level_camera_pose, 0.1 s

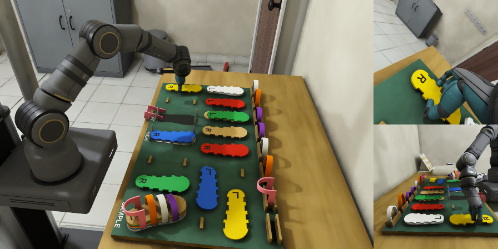R -19 627 1056, 0 100 0, 10 0 99, 22, tips 13 15 91, 14 62 91, 5 37 60. Base. Camera 650, 1 61 79, 100 -1 0
R495657514500600500510500599022t500500500i500500500m500500500 B500500500

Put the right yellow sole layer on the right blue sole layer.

R495654514500600500510500599007t500503499i500496499m500500498
